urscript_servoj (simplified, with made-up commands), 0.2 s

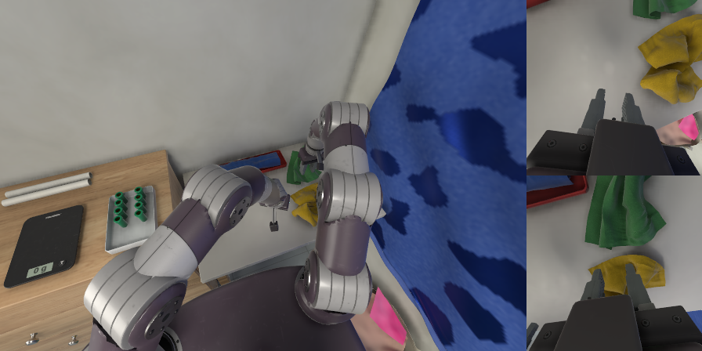R joints 27 44 23 73 4 38 -28, 496 -398 122, 6 3 -100, -4 -100 -3, 35. L joints -54 40 31 76 -32 14 51, 392 -216 111, 32 -21 -92, -54 -84 1, 28. Torso joints 737. Base. Head -20 52. Camera 13 -28 829, 58 -21 -79, -34 -94 0
right: servoj([0.4686, 0.7657, 0.3965, 1.2673, 0.0782, 0.6719, -0.4872])
right: rq_move(160)
left: servoj([-0.9406, 0.6911, 0.5379, 1.3308, -0.5604, 0.2460, 0.8888])
left: rq_move(178)
set_torso([0.737])
set_base([0.000, 0.000, 0.0000])
set_head([-0.3497, 0.9079])

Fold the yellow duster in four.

right: servoj([0.5131, 0.7620, 0.4003, 1.2782, 0.0533, 0.6722, -0.3638])
left: servoj([-0.9507, 0.7714, 0.5006, 1.2506, -0.5569, 0.2479, 0.8576])
set_base([0.000, 0.000, 0.0002])
